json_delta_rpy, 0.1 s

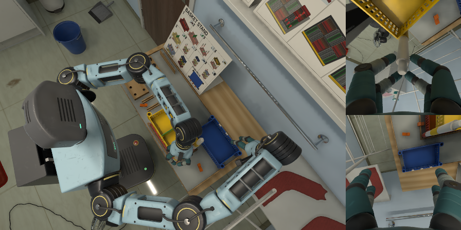R 574 -288 369, 0 0 -100, 0 100 0, 112, tips 19 -66 131, 19 66 131, -19 66 131, -19 -66 131. L 342 -196 277, -23 -28 -93, 81 -58 -2, 24, tips 18 20 130, 19 -21 131, -19 -10 128, -19 10 128. Base. Camera 271 -231 1066, 16 27 -95, 92 -39 4

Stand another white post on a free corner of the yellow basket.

{"left": {"grip": 0.30, "index": {"index_x": 0.0, "index_y": 1.4, "index_z": 0.0}, "middle": {"middle_x": 0.0, "middle_y": -1.0, "middle_z": 0.1}, "ring": {"ring_x": 0.0, "ring_y": 1.5, "ring_z": 0.2}}}
